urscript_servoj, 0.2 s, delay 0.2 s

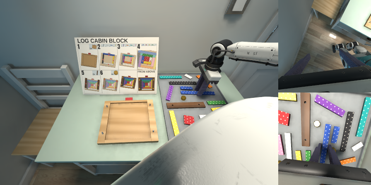R joints 75 95 -95 93 -90 70 -55, 326 -582 23, 0 -1 -100, 80 -59 0, 30. L joints 33 121 -10 124 126 -96 24, 259 402 307, 0 0 -100, 0 -100 0, 128. Torso joints 357. Base. Head -34 48. Camera 135 -45 525, 55 -38 -74, -56 -83 0
servoj([1.3112, 1.6530, -1.6524, 1.6229, -1.5727, 1.2297, -0.9654]) # right
rq_move(195) # right
servoj([0.5804, 2.1040, -0.1735, 2.1651, 2.1999, -1.6755, 0.4269]) # left
rq_move(0) # left
set_torso([0.357])
set_base([0.000, 0.000, 0.0000])
set_head([-0.5995, 0.8370])

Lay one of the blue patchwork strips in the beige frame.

servoj([1.3102, 1.6538, -1.6523, 1.6238, -1.5729, 1.2281, -0.9651]) # right
rq_move(255) # right
set_head([-0.5979, 0.8371])
